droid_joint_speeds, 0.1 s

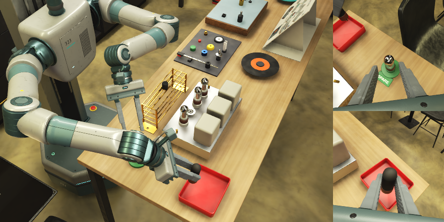R joints -62 136 58 64 -46 50 -32, 845 -360 141, 54 42 -73, 62 -79 0, 28. L joints 97 -8 -74 88 -113 82 51, 585 -295 135, 42 -44 -79, -72 -70 0, 48. Torso joints 526. Base. Camera 1019 -884 1048, -30 59 -75, 89 46 0

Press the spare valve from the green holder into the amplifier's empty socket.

[0.00, 0.01, -0.01, -0.01, 0.02, -0.01, -0.01, 1.00, 0.00, 0.00, 0.00, 0.00, 0.00, 0.00, 0.00, 0.62, 0.000, 0.000, 0.000, 0.00]
